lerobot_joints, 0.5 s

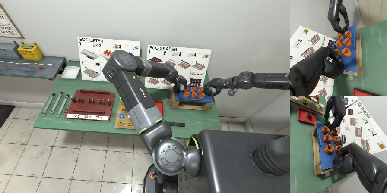R joints 109 38 -130 106 83 -23 21, 474 -104 124, 1 0 -100, 63 78 1, 20, tips 14 29 124, 24 64 125, 6 64 125, -10 43 56, -22 42 51. L joints 110 35 -132 102 102 -22 -2, 475 97 124, 0 1 -100, -52 85 1, 19, tips 14 -30 124, 23 -64 125, 6 -63 124, -10 -42 56, -22 -42 51. Torso joints 365. Base. Camera -103 303 842, 58 0 -81, 6 -100 4
{"right_j1.pos": 109.0, "right_j2.pos": 38.0, "right_j3.pos": -130.1, "right_j4.pos": 105.7, "right_j5.pos": 82.7, "right_j6.pos": -22.9, "right_j7.pos": 21.1, "right_grip.pos": 20, "right_thumb_x.pos": 14.3, "right_thumb_y.pos": 29.4, "right_thumb_z.pos": 124.2, "right_index_x.pos": 23.8, "right_index_y.pos": 64.0, "right_index_z.pos": 125.2, "right_middle_x.pos": 6.0, "right_middle_y.pos": 63.8, "right_middle_z.pos": 124.8, "right_ring_x.pos": -9.9, "right_ring_y.pos": 42.9, "right_ring_z.pos": 55.9, "right_little_x.pos": -21.8, "right_little_y.pos": 42.0, "right_little_z.pos": 50.9, "left_j1.pos": 109.9, "left_j2.pos": 35.3, "left_j3.pos": -131.6, "left_j4.pos": 102.0, "left_j5.pos": 102.3, "left_j6.pos": -21.6, "left_j7.pos": -1.7, "left_grip.pos": 20, "left_thumb_x.pos": 14.3, "left_thumb_y.pos": -29.6, "left_thumb_z.pos": 124.0, "left_index_x.pos": 23.3, "left_index_y.pos": -63.9, "left_index_z.pos": 124.7, "left_middle_x.pos": 6.0, "left_middle_y.pos": -63.4, "left_middle_z.pos": 124.4, "left_ring_x.pos": -10.0, "left_ring_y.pos": -42.4, "left_ring_z.pos": 56.0, "left_little_x.pos": -21.8, "left_little_y.pos": -42.0, "left_little_z.pos": 50.9, "t1.pos": 365.3, "forward.pos": 0.0, "left.pos": 0.0, "turn_left.pos": 0.0}

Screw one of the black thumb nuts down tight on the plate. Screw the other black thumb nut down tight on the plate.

{"right_j1.pos": 97.9, "right_j2.pos": 40.5, "right_j3.pos": -113.4, "right_j4.pos": 113.6, "right_j5.pos": 50.5, "right_j6.pos": -51.4, "right_j7.pos": 69.8, "right_grip.pos": 4, "right_thumb_x.pos": 18.2, "right_thumb_y.pos": 48.9, "right_thumb_z.pos": 118.3, "right_index_x.pos": 22.7, "right_index_y.pos": 54.9, "right_index_z.pos": 122.0, "right_middle_x.pos": 6.0, "right_middle_y.pos": 55.8, "right_middle_z.pos": 121.8, "right_ring_x.pos": -10.0, "right_ring_y.pos": 43.2, "right_ring_z.pos": 55.8, "right_little_x.pos": -21.4, "right_little_y.pos": 41.7, "right_little_z.pos": 51.3, "left_j1.pos": 93.6, "left_j2.pos": 38.2, "left_j3.pos": -107.7, "left_j4.pos": 88.7, "left_j5.pos": 122.9, "left_j6.pos": -48.5, "left_j7.pos": -53.6, "left_grip.pos": 4, "left_thumb_x.pos": 17.3, "left_thumb_y.pos": -52.7, "left_thumb_z.pos": 116.0, "left_index_x.pos": 21.7, "left_index_y.pos": -53.7, "left_index_z.pos": 121.3, "left_middle_x.pos": 6.0, "left_middle_y.pos": -54.4, "left_middle_z.pos": 121.4, "left_ring_x.pos": -10.0, "left_ring_y.pos": -43.4, "left_ring_z.pos": 56.0, "left_little_x.pos": -21.1, "left_little_y.pos": -41.3, "left_little_z.pos": 51.7, "t1.pos": 360.4, "forward.pos": 0.0, "left.pos": 0.0, "turn_left.pos": 0.0}
